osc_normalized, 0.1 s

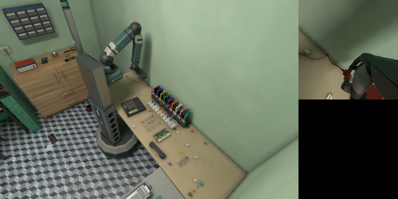R 397 -87 151, -10 -4 -99, 98 -19 -9, 4, tips 18 33 107, 18 60 108, 7 45 62. Base. Camera -541 -1028 1249, 51 46 -73, 68 -73 1

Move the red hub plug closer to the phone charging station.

[-0.014, -0.086, -0.088, -0.041, -0.028, -0.020, 1.00, 0.000, 0.000, 0.000, 0.000, 0.000, 0.000, 0.000, 0.000, 0.000, 0.000, 0.000, 0.000]
